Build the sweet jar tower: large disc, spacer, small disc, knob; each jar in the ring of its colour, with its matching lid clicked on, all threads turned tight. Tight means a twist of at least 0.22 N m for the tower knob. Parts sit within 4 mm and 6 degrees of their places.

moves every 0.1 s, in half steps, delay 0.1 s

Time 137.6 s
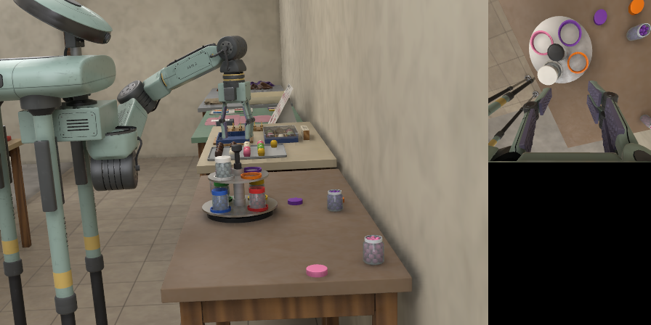C511 R494569696500600500595500470063e417542728

R580542428500484498500
R578542426500484498500
R572542423500484498500e579492471
R569542419500484498500e577490467
R563542418500484498500e574494463
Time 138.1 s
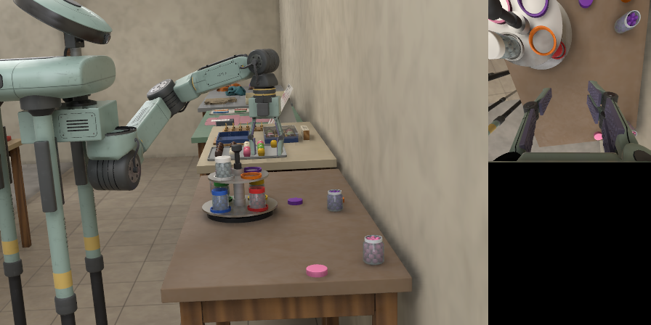C511 R515579677499600500599501484063e441542722

R558544413500484498500e576500459
R554544409500484498500e582520460
R548542408500484498500e582534462
R543546404498484498500e577526455
R537544403500484498500
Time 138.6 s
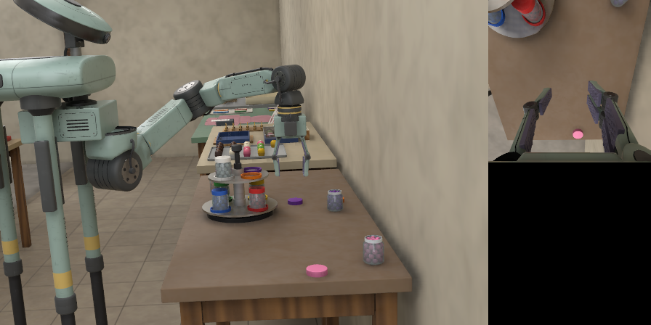C511 R530590654499600500600501499063e462545712

R531542400500484498500
R524542398500486498500e559510441
R520544397498486498500e555510439
R514540398498484498500e551508436
R510540396500484498500e549512434
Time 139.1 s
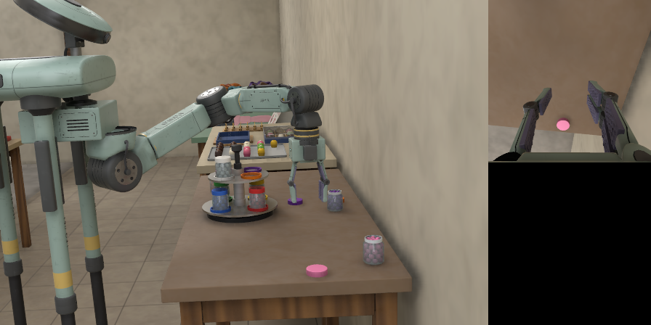C511 R537601628500600500599500513063e479548696

R504540397500484500500e546510428
R500540395498484500500e542512429
R496538394498484498500e538514427
R492538398500486498500e532516430
R486542401500490498500e530518428
